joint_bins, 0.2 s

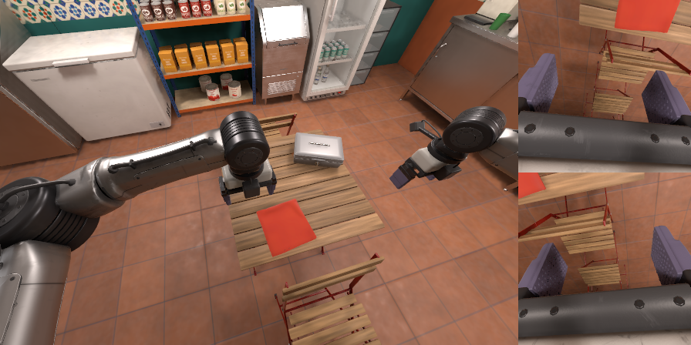R joints 22 87 -16 113 90 -97 24, 386 -505 374, 0 0 -100, 0 -100 0, 94. L joints 90 10 -82 100 92 -98 90, 445 -52 407, 0 0 -100, 0 -100 0, 94. Torso joints 388. Base. Camera 228 -19 806, 54 -15 -83, -26 -96 0

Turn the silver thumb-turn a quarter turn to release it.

127 129 128 128 128 129 128 255 128 128 128 128 128 128 128 255 128 176 128 128
